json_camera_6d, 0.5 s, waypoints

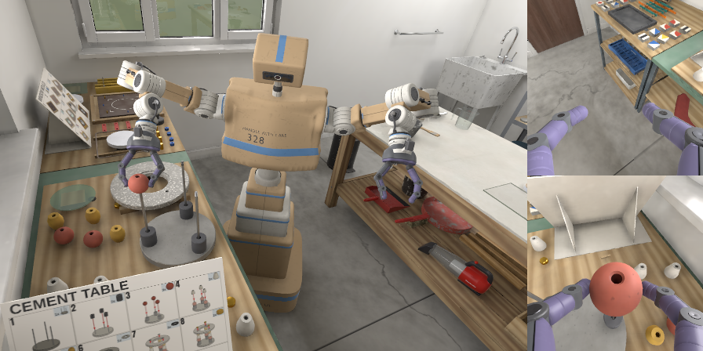R -352 19 893, -2 97 -25, -100 -4 -8, 49, tips 0 -32 145, 0 33 146. L 374 58 878, -14 96 -24, -99 -13 4, 60, tips 0 38 146, 0 -38 146. Base. Camera 1634, 8 -81 -59
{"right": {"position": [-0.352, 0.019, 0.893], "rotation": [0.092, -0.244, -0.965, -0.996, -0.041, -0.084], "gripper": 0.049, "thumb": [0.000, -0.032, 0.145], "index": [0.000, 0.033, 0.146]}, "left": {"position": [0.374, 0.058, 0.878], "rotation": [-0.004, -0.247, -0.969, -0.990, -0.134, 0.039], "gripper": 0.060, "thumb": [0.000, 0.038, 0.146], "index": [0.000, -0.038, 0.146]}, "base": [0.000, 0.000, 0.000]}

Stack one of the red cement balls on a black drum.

{"right": {"position": [-0.361, 0.101, 0.952], "rotation": [0.092, -0.244, -0.965, -0.996, -0.040, -0.084], "gripper": 0.034, "thumb": [0.000, -0.010, 0.139], "index": [0.000, 0.001, 0.135]}, "left": {"position": [0.374, 0.058, 0.878], "rotation": [-0.004, -0.247, -0.969, -0.990, -0.134, 0.039], "gripper": 0.060, "thumb": [0.000, 0.039, 0.146], "index": [0.000, -0.039, 0.146]}, "base": [0.000, 0.000, 0.000]}
